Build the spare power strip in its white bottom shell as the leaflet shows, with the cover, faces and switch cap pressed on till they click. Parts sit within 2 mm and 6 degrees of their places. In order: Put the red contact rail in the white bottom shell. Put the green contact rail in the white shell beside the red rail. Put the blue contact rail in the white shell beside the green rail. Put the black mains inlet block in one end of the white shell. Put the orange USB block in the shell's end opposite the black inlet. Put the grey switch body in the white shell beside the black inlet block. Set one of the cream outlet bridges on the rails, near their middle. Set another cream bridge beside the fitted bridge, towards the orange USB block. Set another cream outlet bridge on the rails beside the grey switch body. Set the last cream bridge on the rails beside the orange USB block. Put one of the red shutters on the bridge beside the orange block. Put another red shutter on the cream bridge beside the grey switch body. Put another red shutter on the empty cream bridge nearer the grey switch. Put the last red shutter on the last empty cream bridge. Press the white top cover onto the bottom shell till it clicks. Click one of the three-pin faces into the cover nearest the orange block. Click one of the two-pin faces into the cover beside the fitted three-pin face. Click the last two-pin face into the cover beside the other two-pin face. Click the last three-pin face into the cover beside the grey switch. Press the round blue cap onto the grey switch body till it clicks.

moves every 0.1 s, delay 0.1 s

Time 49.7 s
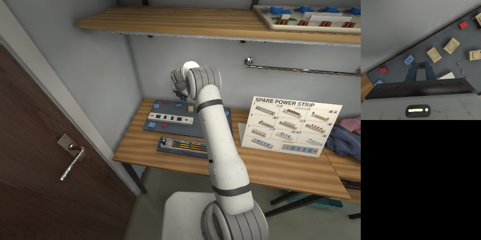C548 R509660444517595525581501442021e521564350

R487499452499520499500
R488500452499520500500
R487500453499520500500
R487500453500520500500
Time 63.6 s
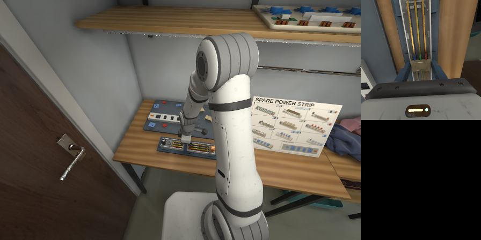C548 R512675363499600500485500401057e525534322

R504477505500497500500
R508475510500494500500
R513479517500490500500
R517487523500486499504
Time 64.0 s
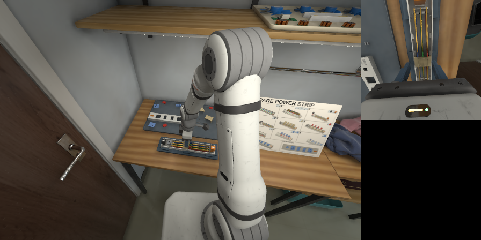C548 R513667365499600500489500401057e528530316

R521495529500482499500
R522499531500481500500
R523500531500481500500
R523500531500481500500
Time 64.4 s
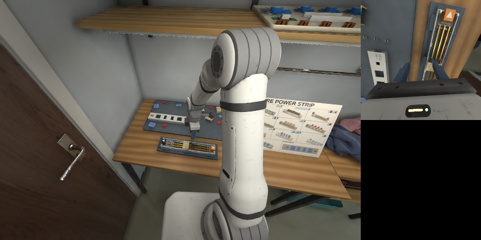C548 R521663376500600500512500401061e532531319

R523500532501481499500
R524500531501481499500
R523500531500481500500
R523500531500481500500
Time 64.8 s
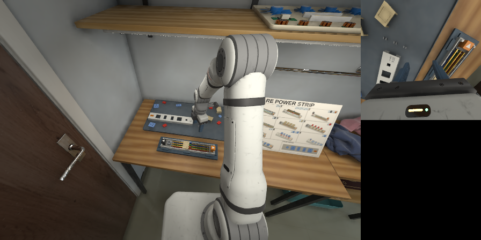C548 R531663389500600500539500408061e537536327

R523500532500481500500
R523500531501481500500
R523500531501481500500
R523500531500481499500
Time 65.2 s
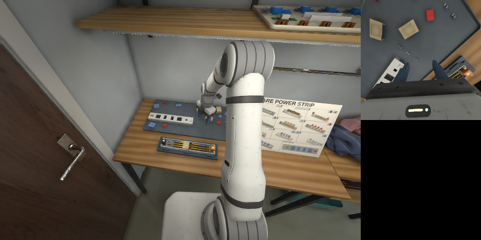C548 R540663402500600500562500422061e541541334

R522500531500481499500
R521503529501483500500
R517510523501486500500
R513516517500489500500
